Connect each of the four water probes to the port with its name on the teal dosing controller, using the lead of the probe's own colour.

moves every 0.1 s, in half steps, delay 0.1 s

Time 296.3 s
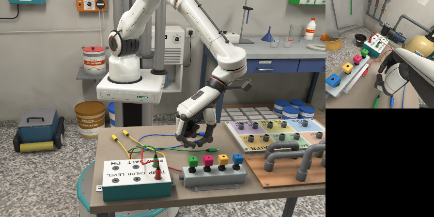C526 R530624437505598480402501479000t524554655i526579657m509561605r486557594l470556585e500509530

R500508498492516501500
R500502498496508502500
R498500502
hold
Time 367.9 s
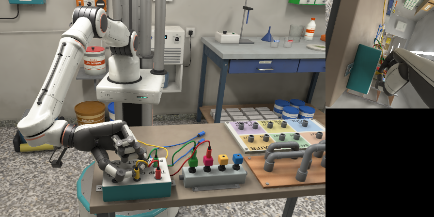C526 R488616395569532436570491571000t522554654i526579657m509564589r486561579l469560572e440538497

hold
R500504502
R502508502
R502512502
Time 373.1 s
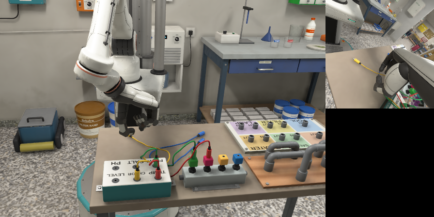C526 R483618451501600502576498565006t524547654i525587657m509562605r486557593l470555585e459507517

R499518552527500524500
R495526548527500524500
R489528543525500524500
R488526531519502519500
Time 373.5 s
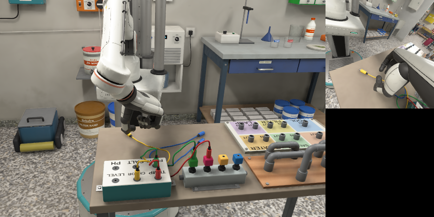C526 R482623462483596521577499564006t524547654i525587657m509562605r486557593l470555585e463511513

R489520519511502511500
R493510512506500504500
hold
hold
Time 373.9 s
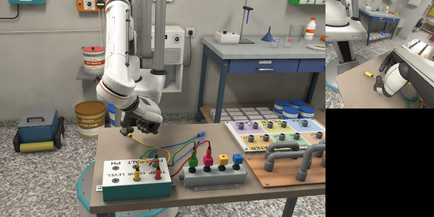C526 R480626465478594526577500564006t524547654i525587657m509562605r486557593l470555585e464513511

R500498502500500500500
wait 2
R491506511
R483512523500502500500
R474520532
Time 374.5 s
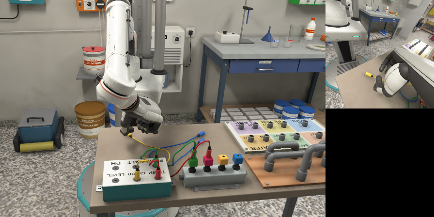C526 R479627467478594527577500564006t524547654i525587657m509562605r486557593l470555585e463512512

R472524532500504500500
R476528525
R485528515
R494524508
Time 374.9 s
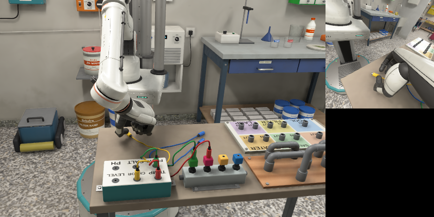C526 R474633472478594527578500562006t524547654i525587657m509562605r486557593l470555585e461512512

R498516504
R500508502
R500504502
hold
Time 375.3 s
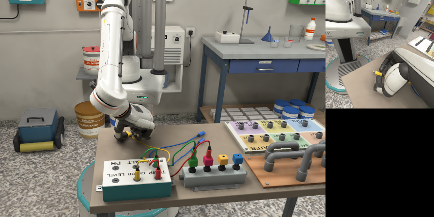C526 R474636473478594527578500562006t524547654i525587657m509562605r486557593l470555585e461513511

Rt500502500i500497500
Rt500504500i500495500
Ri501495500
Rt500503500i501495500
Rt500503500i501495500
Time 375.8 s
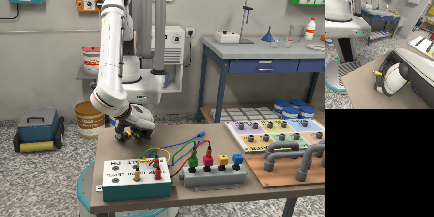C526 R474636473478594527578500562001t524550654i526582657m509562605r486557593l470555585e461513511

Rt500501499i500498499
Rt501508496i501492495m500500497r500501497l501500497
Rt502514492i503486491m500499495r500500496l501501496
Rt501512495i502489494m500500495r500500496
